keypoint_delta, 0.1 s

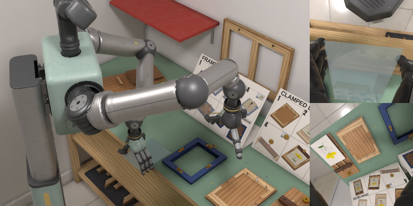R 263 1137 1262, 0 100 0, -25 0 97, 126, tips 0 -103 125, 23 101 129, 0 101 129, -23 101 129. L -91 1440 1462, 1 100 -1, -68 1 73, 126, tips 0 75 141, 23 -70 146, 0 -71 146, -23 -72 146. Base. Camera 1443, 0 61 80, 100 1 0

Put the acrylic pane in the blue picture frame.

R500500500t500501500i500501499m500501499r500501499 L500500500510500489489500512t500490503i500510502m500508501r500505501 B500500500
